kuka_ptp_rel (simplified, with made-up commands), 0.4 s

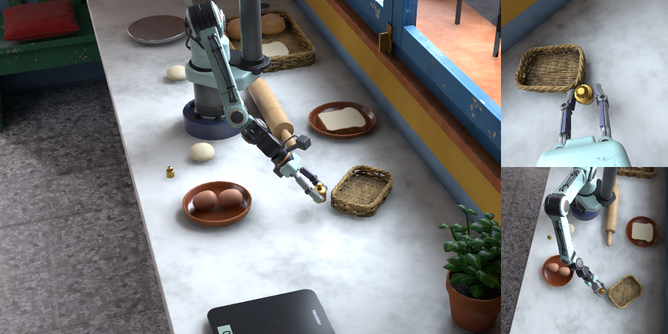R joints -31 58 16 103 -28 -1 117, 220 418 51, -18 69 -70, 97 26 0, 30. Camera 1598 1101 1137, -71 -44 -55, -51 86 -4

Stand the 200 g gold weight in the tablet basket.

PTP_REL {A1 -11.30, A2 -6.53, A3 4.73, A4 3.16, A5 13.56, A6 -9.29, A7 19.25}
GRIP(21.7)
